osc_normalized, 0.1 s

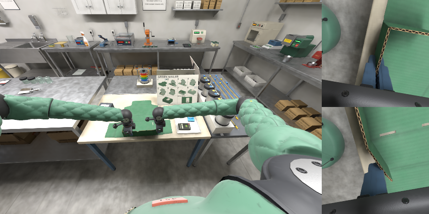R 597 -140 52, 2 1 -100, 98 -20 1, 0. L 641 71 43, 0 0 -100, 98 -20 0, 3. Base. Camera 139 -23 769, 69 -20 -69, -27 -96 0

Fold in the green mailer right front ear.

[0.073, 0.019, -0.001, 0.000, 0.000, 0.000, 1.00, 0.000, 0.000, 0.000, 0.000, 0.000, 0.000, 1.00, 0.000, 0.000, 0.000]
